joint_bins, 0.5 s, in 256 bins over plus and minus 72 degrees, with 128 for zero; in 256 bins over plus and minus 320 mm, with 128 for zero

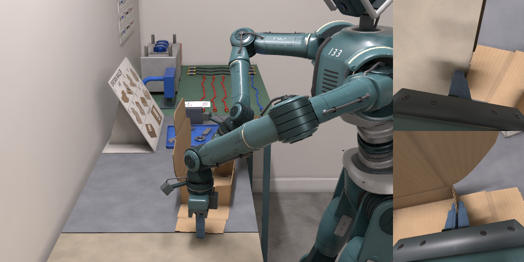R joints 92 25 -129 111 -145 65 -63, 481 -114 43, 60 -5 -80, -9 -100 -1, 2. L joints 89 44 -120 89 -90 59 -141, 480 267 12, 0 0 -100, -10 -100 0, 0. Torso joints 472. Base. Camera 448 1487 727, 3 -94 -34, -100 -2 -2

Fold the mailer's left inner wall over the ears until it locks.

128 128 128 128 127 128 129 0 129 132 133 130 138 128 121 1 128 128 128 128
